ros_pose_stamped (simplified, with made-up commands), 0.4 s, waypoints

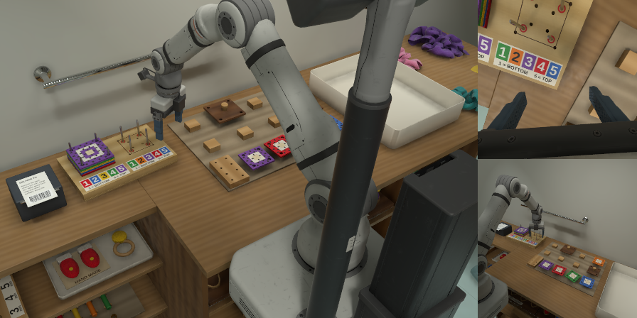R 669 80 123, 5 3 -100, 49 -87 0, 90. Base. Camera -419 578 994, 63 -43 -64, -55 -83 2
pose: {position: {x: 0.6694, y: 0.0802, z: 0.1226}, orientation: {x: -0.967, y: -0.254, z: -0.027, w: 0.008}}
gripper: {position: 0.0900}
base: {forward: 0.0000, left: 0.0000, turn_left: 0.000}

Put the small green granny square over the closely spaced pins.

pose: {position: {x: 0.6139, y: -0.0631, z: 0.1219}, orientation: {x: -0.918, y: -0.395, z: -0.024, w: 0.010}}
base: {forward: -0.0001, left: 0.0000, turn_left: 0.000}
